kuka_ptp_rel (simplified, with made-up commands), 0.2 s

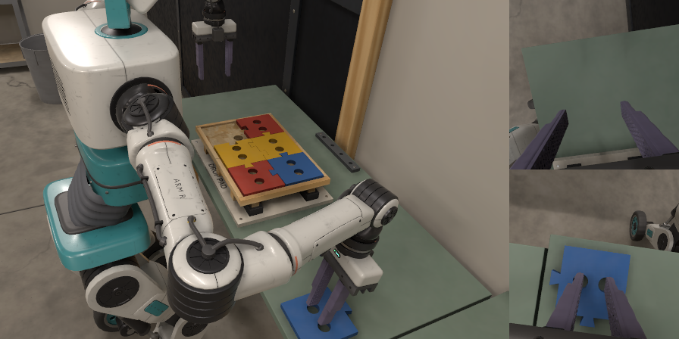R joints 111 104 -116 111 -93 98 15, 246 -515 28, -20 3 -98, 11 99 0, 33. L joints 118 63 -114 110 -78 88 -52, 422 314 131, 0 0 -100, 99 -11 0, 80. Torso joints 318. Base. Camera -125 -842 707, 42 68 -60, 87 -50 5

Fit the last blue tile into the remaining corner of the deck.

R: PTP_REL {A1 -0.09, A2 -0.09, A3 -0.04, A4 -0.18, A5 0.02, A6 0.06, A7 -0.08}
